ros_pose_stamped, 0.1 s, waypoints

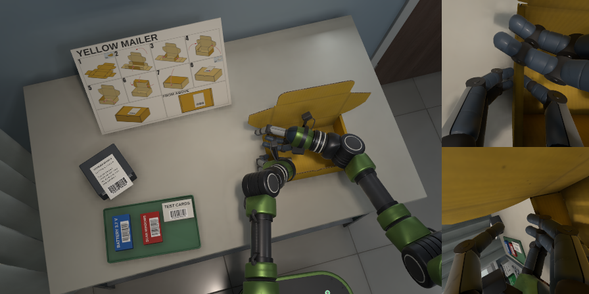R 598 110 916, 35 76 -55, -23 -50 -83, 36, tips 0 -28 146, 12 27 147, -12 25 147. L 551 91 837, 53 1 -85, 2 -100 0, 7, tips 0 14 145, 12 -10 146, -12 -10 146. Base. Camera 158 316 2144, 33 -6 -94, -14 -99 1
right_pose: {position: {x: 0.5984, y: 0.1101, z: 0.9155}, orientation: {x: -0.861, y: 0.189, z: -0.102, w: 0.462}}
right_gripper: {position: 0.0365}
right_thumb: {thumb_x: 0.0000, thumb_y: -0.0276, thumb_z: 0.1456}
right_index: {index_x: 0.0115, index_y: 0.0275, index_z: 0.1466}
right_middle: {middle_x: -0.0115, middle_y: 0.0245, middle_z: 0.1472}
left_pose: {position: {x: 0.5506, y: 0.0905, z: 0.8365}, orientation: {x: -0.961, y: -0.009, z: -0.275, w: 0.001}}
left_gripper: {position: 0.0066}
left_thumb: {thumb_x: 0.0000, thumb_y: 0.0137, thumb_z: 0.1451}
left_index: {index_x: 0.0115, index_y: -0.0103, index_z: 0.1459}
left_middle: {middle_x: -0.0115, middle_y: -0.0098, middle_z: 0.1458}
base: {forward: 0.0000, left: 0.0000, turn_left: 0.000}

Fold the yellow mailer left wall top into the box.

right_pose: {position: {x: 0.5895, y: 0.0834, z: 0.9167}, orientation: {x: -0.876, y: 0.160, z: -0.126, w: 0.437}}
right_gripper: {position: 0.0686}
right_thumb: {thumb_x: 0.0000, thumb_y: -0.0291, thumb_z: 0.1456}
right_index: {index_x: 0.0115, index_y: 0.0524, index_z: 0.1467}
right_middle: {middle_x: -0.0115, middle_y: 0.0630, middle_z: 0.1445}
left_pose: {position: {x: 0.5526, y: 0.0909, z: 0.8374}, orientation: {x: -0.962, y: -0.008, z: -0.272, w: 0.001}}
left_gripper: {position: 0.0086}
left_thumb: {thumb_x: 0.0000, thumb_y: 0.0151, thumb_z: 0.1448}
left_index: {index_x: 0.0115, index_y: -0.0127, index_z: 0.1458}
left_middle: {middle_x: -0.0115, middle_y: -0.0123, middle_z: 0.1457}
base: {forward: -0.0002, left: 0.0003, turn_left: 0.000}
